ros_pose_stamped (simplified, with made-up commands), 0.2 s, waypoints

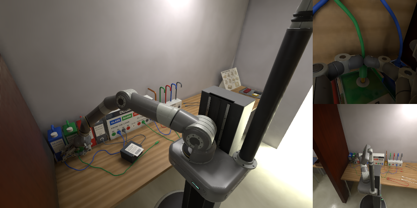R 519 -639 41, 43 -6 -90, 90 0 43, 0, tips 0 -15 159, 30 94 176, 0 8 162, -30 94 176. Base. Camera 475 268 841, -51 -71 -48, -81 59 -1
pose: {position: {x: 0.5194, y: -0.6386, z: 0.0406}, orientation: {x: 0.693, y: 0.686, z: 0.136, w: 0.175}}
gripper: {position: 0.0000}
thumb: {thumb_x: 0.0000, thumb_y: -0.0146, thumb_z: 0.1591}
index: {index_x: 0.0303, index_y: 0.0939, index_z: 0.1762}
middle: {middle_x: 0.0000, middle_y: 0.0081, middle_z: 0.1617}
ring: {ring_x: -0.0303, ring_y: 0.0942, ring_z: 0.1763}
base: {forward: 0.0000, left: 0.0000, turn_left: 0.000}

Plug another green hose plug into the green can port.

pose: {position: {x: 0.5204, y: -0.6437, z: 0.0394}, orientation: {x: 0.693, y: 0.686, z: 0.136, w: 0.176}}
thumb: {thumb_x: 0.0000, thumb_y: -0.0040, thumb_z: 0.1524}
index: {index_x: 0.0303, index_y: 0.0941, index_z: 0.1761}
middle: {middle_x: 0.0000, middle_y: -0.0079, middle_z: 0.1516}
ring: {ring_x: -0.0303, ring_y: 0.0947, ring_z: 0.1761}
